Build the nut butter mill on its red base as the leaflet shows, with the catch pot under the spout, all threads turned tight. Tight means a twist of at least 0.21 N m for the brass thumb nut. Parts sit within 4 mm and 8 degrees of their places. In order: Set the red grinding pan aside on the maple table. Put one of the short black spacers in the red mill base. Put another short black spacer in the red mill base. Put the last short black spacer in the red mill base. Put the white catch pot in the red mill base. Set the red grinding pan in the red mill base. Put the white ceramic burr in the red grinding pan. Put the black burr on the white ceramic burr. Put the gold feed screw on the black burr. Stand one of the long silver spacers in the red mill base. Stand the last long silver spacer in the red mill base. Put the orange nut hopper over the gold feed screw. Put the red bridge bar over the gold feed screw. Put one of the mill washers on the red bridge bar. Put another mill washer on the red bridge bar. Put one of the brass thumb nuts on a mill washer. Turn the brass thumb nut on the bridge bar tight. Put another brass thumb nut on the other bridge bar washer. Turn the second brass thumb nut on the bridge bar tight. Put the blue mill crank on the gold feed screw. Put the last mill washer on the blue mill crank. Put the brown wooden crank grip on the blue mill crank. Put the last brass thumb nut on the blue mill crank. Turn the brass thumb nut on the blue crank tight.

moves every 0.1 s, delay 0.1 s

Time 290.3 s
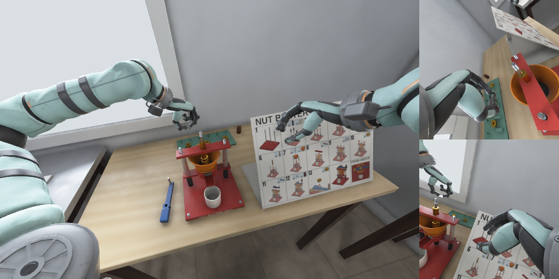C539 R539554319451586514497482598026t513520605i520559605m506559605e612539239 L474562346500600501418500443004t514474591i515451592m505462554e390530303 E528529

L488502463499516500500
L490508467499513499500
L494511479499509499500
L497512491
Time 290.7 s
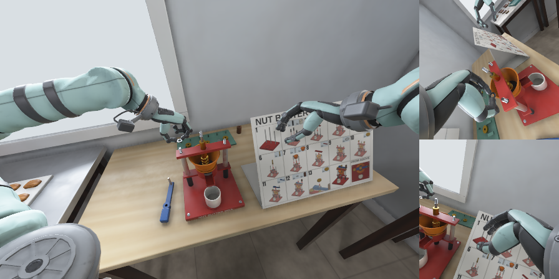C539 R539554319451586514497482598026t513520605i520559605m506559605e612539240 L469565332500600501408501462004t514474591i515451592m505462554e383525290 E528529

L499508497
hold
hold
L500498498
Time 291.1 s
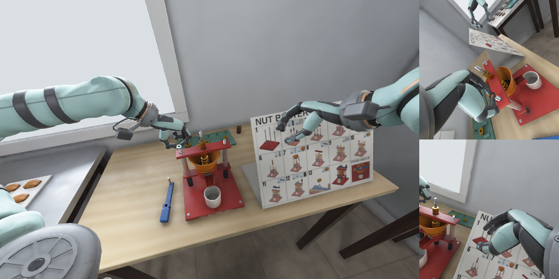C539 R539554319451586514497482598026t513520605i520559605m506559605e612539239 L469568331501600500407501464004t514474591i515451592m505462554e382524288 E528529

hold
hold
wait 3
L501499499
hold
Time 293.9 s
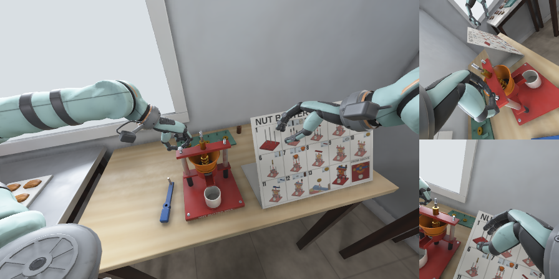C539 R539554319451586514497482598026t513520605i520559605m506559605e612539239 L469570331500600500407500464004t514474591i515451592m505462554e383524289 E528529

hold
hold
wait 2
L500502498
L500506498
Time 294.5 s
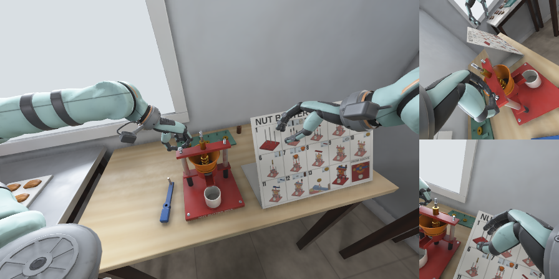C539 R539554319451586514497482598026t513520605i520559605m506559605e612539239 L469570331500600500407500464004t514474591i515451592m505462554e383524289 E528529

L500507499
L500505499
L500502498
hold
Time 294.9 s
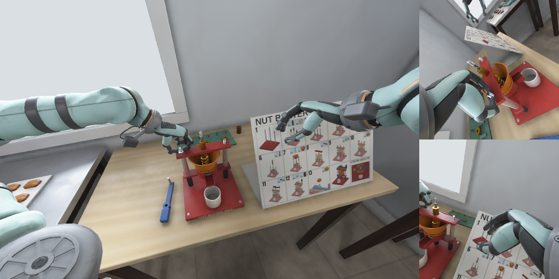C539 R539554319451586514497482598026t513520605i520559605m506559605e612539239 L469574331500600500407500464004t514474591i515451592m505462554e383524289 E528529

hold
L500499499t501497499i501504498
Lt500499499i500501499
Lt500501500i500499500
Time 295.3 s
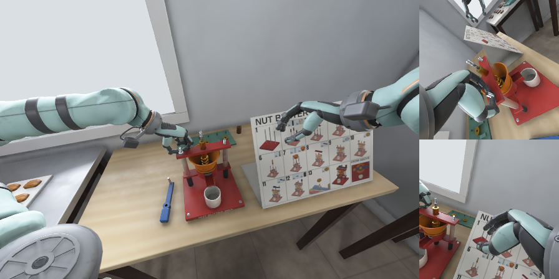C539 R539554319451586514497482598026t513520605i520559605m506559605e612539239 L469574331500600500407500464004t514474591i516451592m505462554e383524289 E528529

Lt500501500i500498500
Lt500502500i500497500
Lt500503500i500497500
Lt500507501i499492500m500500501
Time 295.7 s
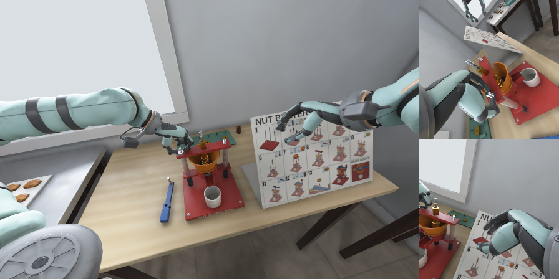C539 R539554319451586514497482598026t513520605i520559605m506559605e612539239 L469574331500600500407500464007t514475591i516449591m505462554e383524289 E528529

Lt499506500i498490500m500501504
Li498490500m500501506
Lm500501506
Lt500499500
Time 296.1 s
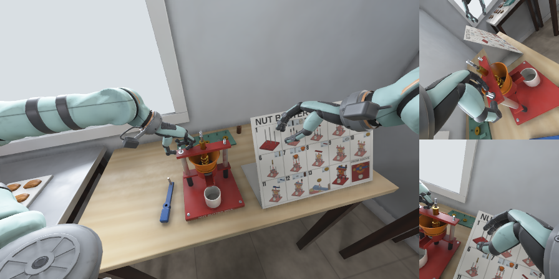C539 R539554319451586514497482598026t513520605i520559605m506559605e612539239 L469574331500600500407500464017t514481591i514439591m505463559e383524289 E528529

Lm500500502
Li499500500
Lm500500501
Li499501501
L500497498i499502501
L500490498i500502501
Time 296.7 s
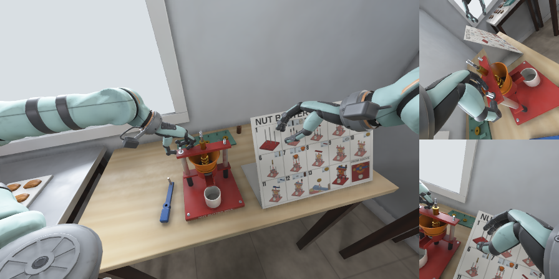C539 R539554319451586514497482598026t513520605i520559605m506559605e612539239 L469574331500600500407500464016t514480591i514439591m505464562e383524289 E528529

L502482501i500502500
L508483513501497500500
L514489528501494500500
L519497539500493500500
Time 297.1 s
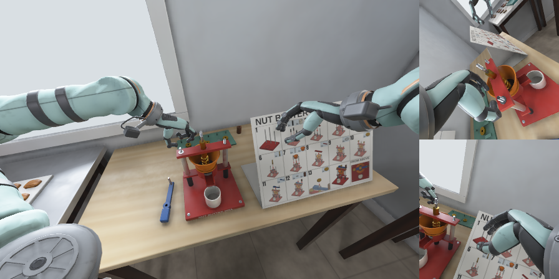C539 R539554319452586514497482598026t513520605i520559605m506559605e612539240 L471568335500600501408500461015t514480591i514440592m505464562e384525292 E528529

L521504544500492500500e524521541
L522510544500490500500e525518536
L521515542501490500500
L520519540502491500500
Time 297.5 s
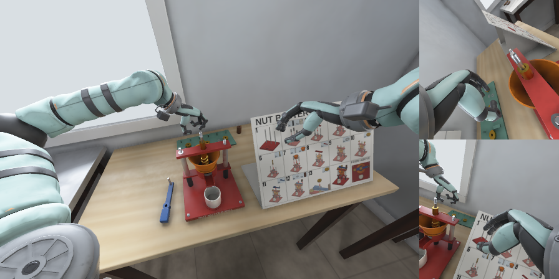C539 R539554319452586514497482598026t513520605i520559605m506559605e612539239 L480571354500600499414499449015t514480591i514441592m505464562e393534308 E528529

L520523540501491500500
L520526539501490500500
L519528538502490500500
L517530536502491500500
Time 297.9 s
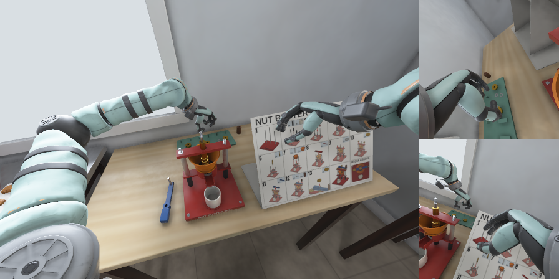C539 R539554319452586514497482598026t513520605i520559605m506559605e612539239 L489582372500600499422499438015t514480591i514441592m505464562e406542320 E528529

L516533534501491500500
L516536532501491500500
L515537529502491499500
L512535525502491499500
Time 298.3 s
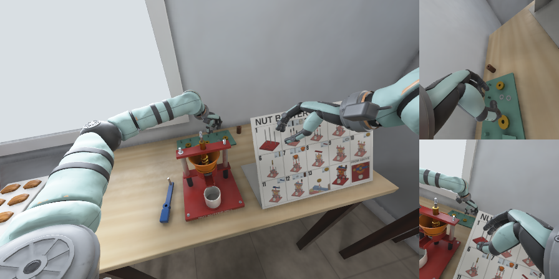C539 R539554319452586514497482598026t513520605i520559605m506559605e612539239 L496597387500600499430499428015t514480591i514441592m505464562e419552326 E528529

L509532520501493500500
L506524512501496500500
L503516504
L500508500
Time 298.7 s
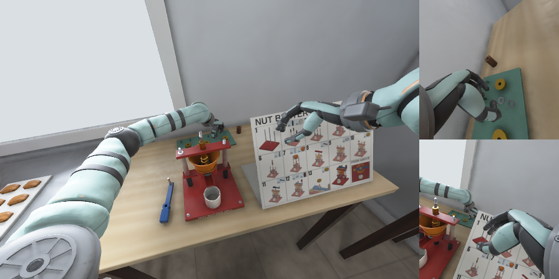C539 R538554319451586514497482598026t513520605i520559605m506559605e612539239 L499610395500600499437499422015t514480591i514441592m505464562e428560329 E528529

L499502499
L500499499
hold
hold
L500506499501499501500
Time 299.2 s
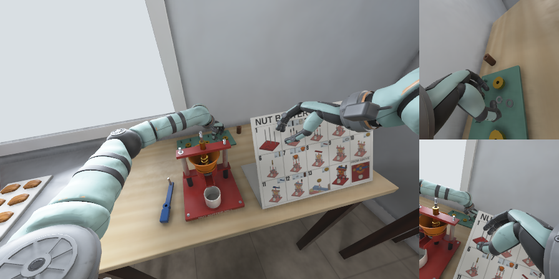C539 R539554319451586514497482598026t513520605i520559605m506559605e612539239 L500612395500600500437500422015t514480591i514441592m505464562e429561329 E528529

L499514499e505505501
L499516499
L500513499
L500507498
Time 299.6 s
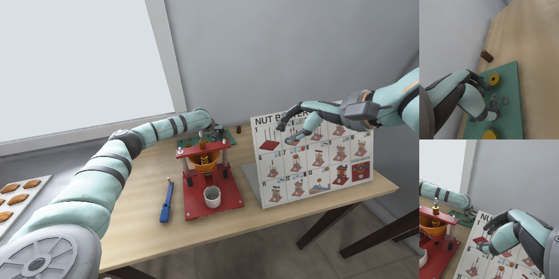C539 R538553319451586514497482598026t513520605i520559605m506559605e612539239 L499617395500600500438500422015t514480591i514441592m505464562e429562329 E528529

hold
hold
hold
Lt500499500i500503501
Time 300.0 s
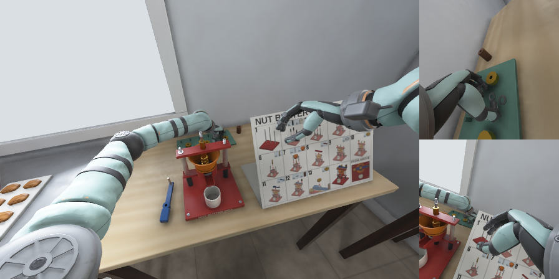C539 R538553319451586514497482598026t513520605i520559605m506559605e612539239 L499618395500600501438501422015t514480591i514441591m505464562e430563329 E528529

Lt501496500i501505501
hold
Li501505501
Lt500498500i500505501
Lt500498500i500505500
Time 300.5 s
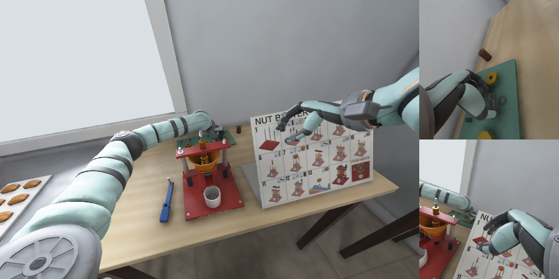C539 R538553319451586514497482598026t513520605i520559605m506559605e612539239 L499618395500600501438501422008t515476591i515447591m505464562e430563329 E528529

Lt500498500i500505500
Lt500497500i500505501
Lt500497500
Lt500501500i500501500
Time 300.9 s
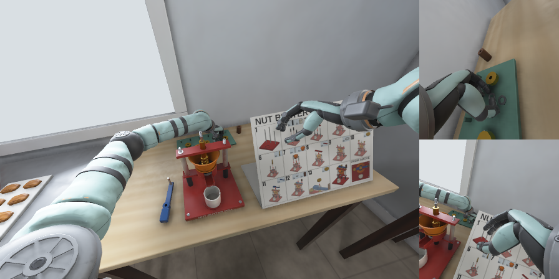C539 R538553319451586514497482598026t513520605i520559605m506559605e612539239 L499618395500600501438500422004t514474591i515451592m505464562e430563329 E528529

Lt500498498i500502498m500500498
Lt500497498m500500497
Lt501496499i501504499
L499498499m500500497
L499495499m500500497
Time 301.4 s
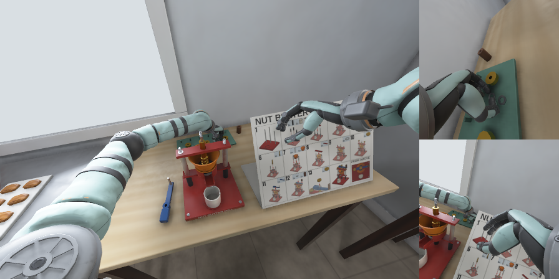C539 R538553319451586514497482598026t513520605i520559605m506559605e612539239 L499619395500600501438500422004t515474590i515451591m505464560e430563329 E528529

L500492498t500496498
L500490498m500500497
L500490498
L500490498
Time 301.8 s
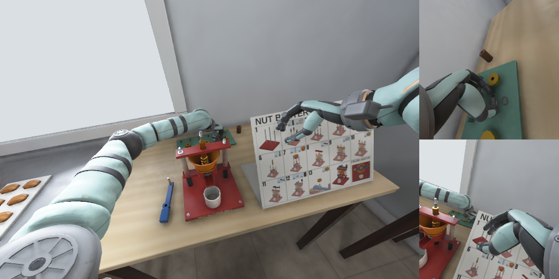C539 R538553319451586514497482598026t513520605i520559605m506559605e612539239 L499616395500600500438500422004t515474591i516451592m505464557e429562328 E528529

L500493499
L500496499m500499499
hold
hold
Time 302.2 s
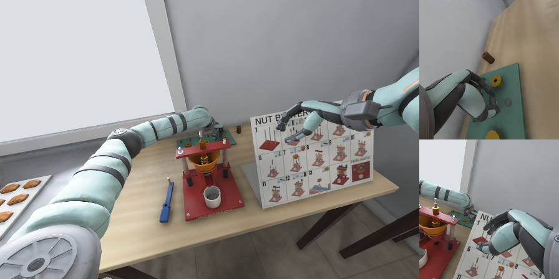C539 R538553319451586514497482598026t513520605i520559605m506559605e612539239 L499614395500600500438500422004t515474590i516451592m505463555e429561329 E528529

L501492492
L502486485
L502479477
L503473471
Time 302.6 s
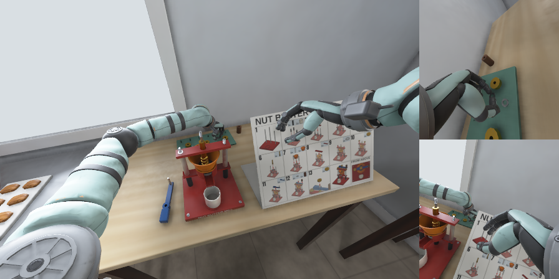C539 R538553319451586514497482598026t513520605i520559605m506559605e612539239 L500610391500600501438500422005t515474590i516451592m505463554e427559328 E528529

L505469466
L506466463
L506465462
L505464462
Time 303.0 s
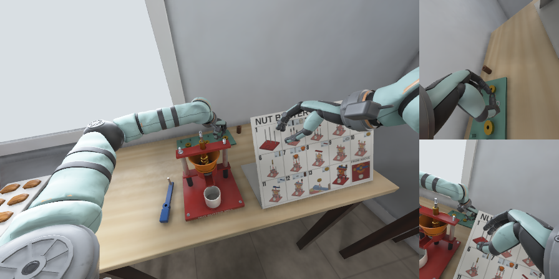C539 R538553319451586514497482598026t513520605i520559605m506559605e612539239 L502597377500600501438501422005t515474590i516451592m505463554e420552327 E528529

L505464462
L505465462
L504465461
L502465461
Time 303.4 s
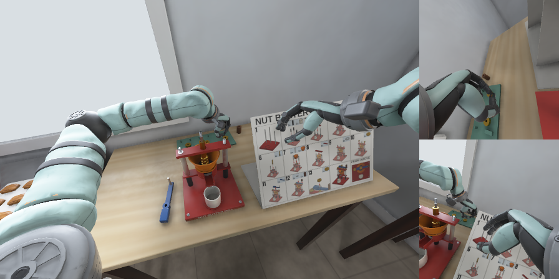C539 R538553319451586514497482598026t513520605i520559605m506559605e612539239 L504583361500600501438501422005t515474590i516451592m505463554e417543325 E528529

L500466460
L499468461
L498471464500500500500t499497499i500504497
L497477469
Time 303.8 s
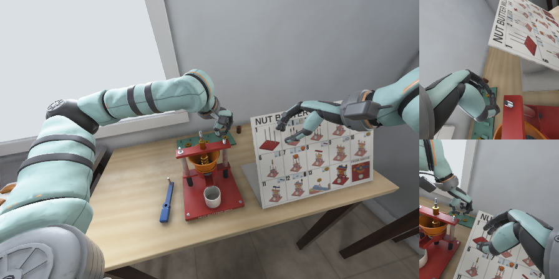C539 R538553319451586514497482598026t513520605i520559605m506559605e612539239 L503568343500600502438501422005t515474590i516451592m505463554e414533322 E528529

L498491479
L500503490
L500505496
L500502499
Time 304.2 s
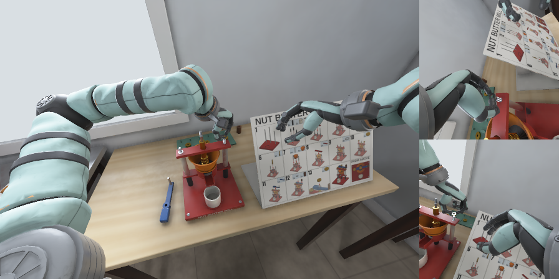C539 R539553319451586514497482598026t513520605i520559605m506559605e612539239 L503567337500600501438501422005t514475591i515452591m505463554e414531322 E528529

hold
hold
hold
L500500499t501496498
L501502499499500500500
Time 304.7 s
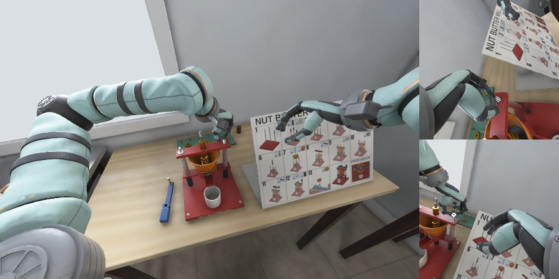C539 R538553319451586514497482598026t513520605i520559605m506559605e612539239 L503567337500600501438501422005t514475591i515452591m505463554e414532322 E528529

L501502499
L500502499
hold
hold
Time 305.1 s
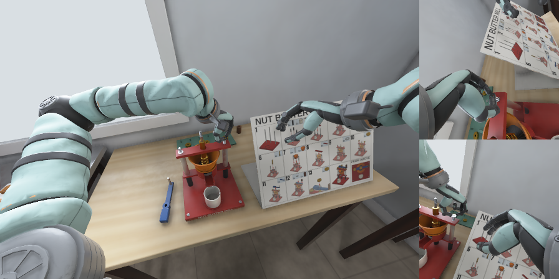C539 R538553319451586514497482598026t513520605i520559605m506559605e612539239 L503569337500600500438500422005t515475591i515452591m505463554e414532322 E528529

L500499498
hold
hold
L501499499
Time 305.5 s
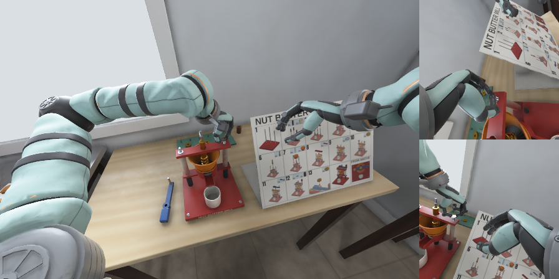C539 R538553319451586514497482598026t513520605i520559605m506559605e612539239 L503569337500600500438500422005t515475591i515452591m505463554e414532322 E528529

hold
L500500499
hold
L499500499
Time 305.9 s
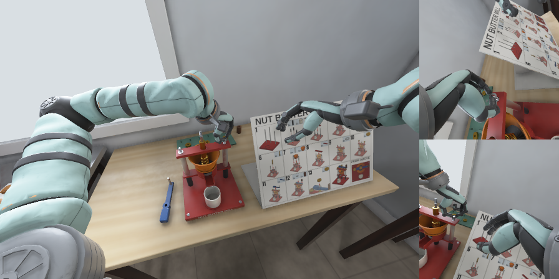C539 R538553319451586514497482598026t513520605i520559605m506559605e612539239 L503569337500600500438500422005t515475591i515452591m505463554e414532322 E528529

hold
L500500498
hold
L501500498
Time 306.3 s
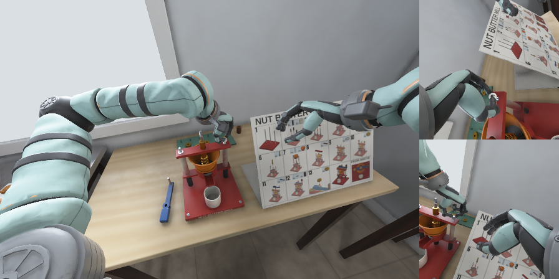C539 R539553319451586514497482598026t513520605i520559605m506559605e612539239 L503570337500600500438500422005t515474590i515451591m505463554e414533322 E528529

hold
L500501499
hold
hold
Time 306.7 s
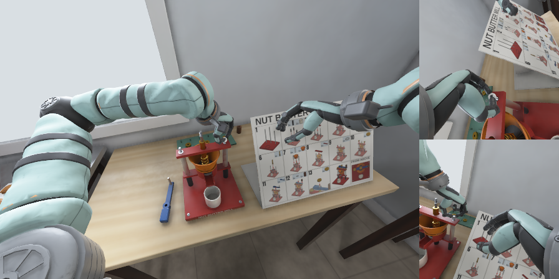C539 R539553319451586514497482598026t513520605i520559605m506559605e612539239 L503570337500600500438500422005t515474591i515452591m505463554e414533322 E528529

hold
hold
L500502498
L500505498
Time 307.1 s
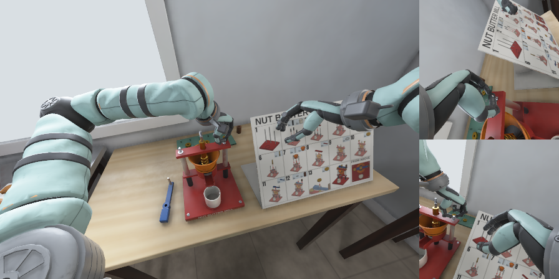C539 R538553319451586514497482598026t513520605i520559605m506559605e612539239 L503571337500600500438500422005t515474591i515452591m505463554e414533322 E528529

L500506498
L500506499
hold
hold
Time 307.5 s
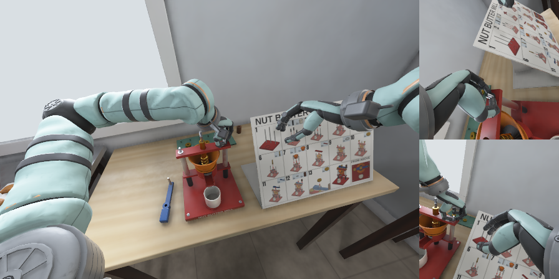C539 R538553319451586514497482598026t513520605i520559605m506559605e612539239 L503574337500600500438500422005t515474591i515452591m505463554e414534322 E528529

hold
Lt500498499i500502499
Lt499500500i500501500
Lt500501500i500499500
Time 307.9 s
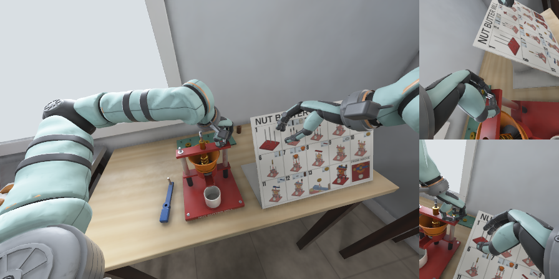C539 R538553319451586514497482598026t513520605i520559605m506559605e612539239 L503574337500600500438500422005t515475591i515452591m505463554e414534322 E528529

Lt500502500i500498500
Lt500503500i500497500
Lt500505500i499493500m500500502
Li499492501m500501504
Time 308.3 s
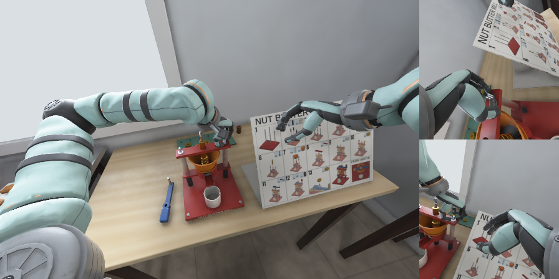C539 R538553319451586514497482598026t513520605i520559605m506559605e612539239 L503574337500600500438500422008t515477591i515450591m505463554e414534322 E528529

Li499493501m500501506
Lm500500505
Lm500500504
hold
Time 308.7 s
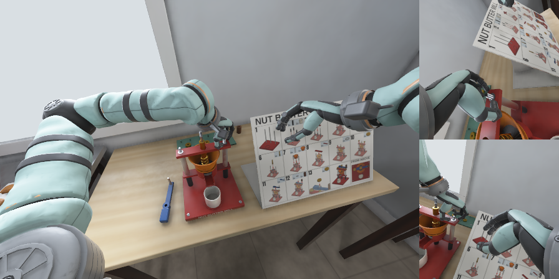C539 R538553319451586514497482598026t513520605i520559605m506559605e612539239 L503574337500600500438500422015t515480591i514442592m505463561e414534322 E528529

hold
L500491498
L500484500i499499500
L501485509i500499500
L501489517
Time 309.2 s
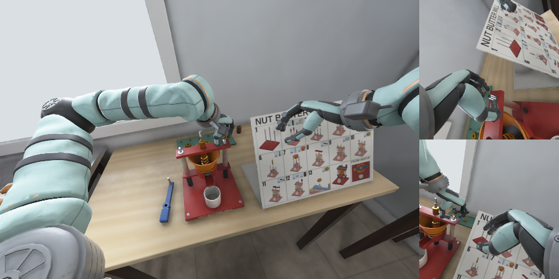C539 R538553319451586514497482598026t513520605i520559605m506559605e612539239 L503570337500600500438500422015t515480591i514441592m505464562e414533322 E528529

L502492518
L501495514e503499501
L500497507i500501500
L500497501
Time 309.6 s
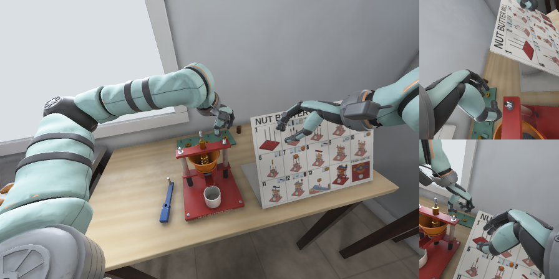C539 R538553319451586514497482598026t513520605i520559605m506559605e612539239 L504568345500600500438500422016t515480591i514441592m505464562e415533322 E528529

hold
hold
hold
Lt500501503i499496505m500500504
Lt500509510i500487511m499499517
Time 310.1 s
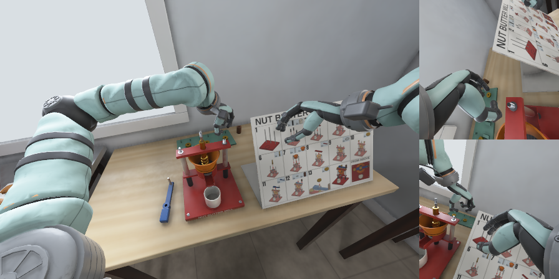C539 R539553319451586514497482598026t513520605i520559605m506559605e612539239 L504567346500600500438500422015t515480591i514442592m505464562e415532322 E528529

Lt500521513i501476512m498481535
Lt500525510i503475507m498454538
Lt499521503i504484502m499454525
Lt498512499i503493499m500465508
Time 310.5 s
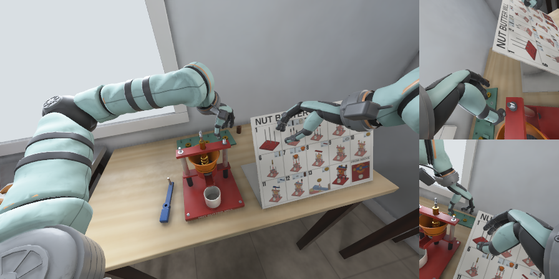C539 R538553319451586514497482598026t513520605i520559605m506559605e612539239 L504567346500600500438500422065t515503605i515414605m503436603e415532322 E528529

Lm500483500
hold
hold
hold
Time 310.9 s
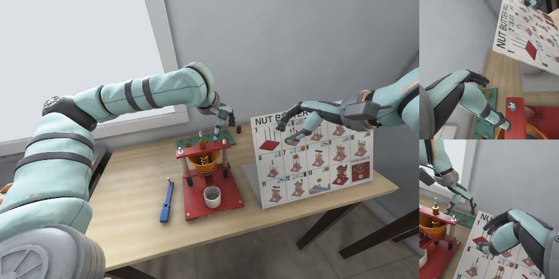C539 R538553319451586514497482598026t513520605i520559605m506559605e612539239 L504567346500600500438500422081t513511603i517411604m503411605e415532322 E528529

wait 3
L501499508t500492501i500507501m500503500
L502499519t500487501i500513501m500509500
L502502529t500485501i500515501m500512500
L503506537t500488500i500513500m500512500
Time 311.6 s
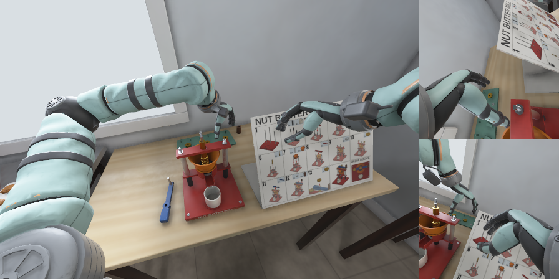C539 R539553319451586514497482598026t513520605i520559605m506559605e612539239 L504567350500600500438500422075t513504604i517418605m503414605e416533323 E528529

L504511542t500495500i500505500m500512500
L504516544t500494500i500505500m500505500
L503522542m500505500
L503527540t500496500i500502500m500500499
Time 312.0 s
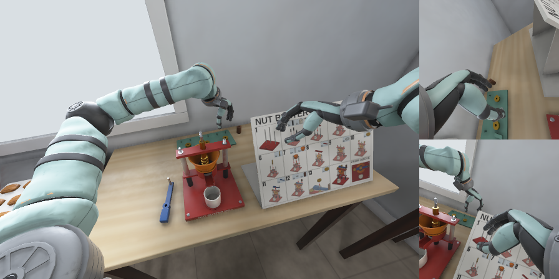C539 R538553319451586514497482598026t513520605i520559605m506559605e612539239 L506574370500600499438499422050t513492604i517430605m503428605e423541327 E528529

L503531537t500493500i500504500m500502500
L503535533t500499500i500501500
L503538529t500501500m500502500
L503540525i500499500
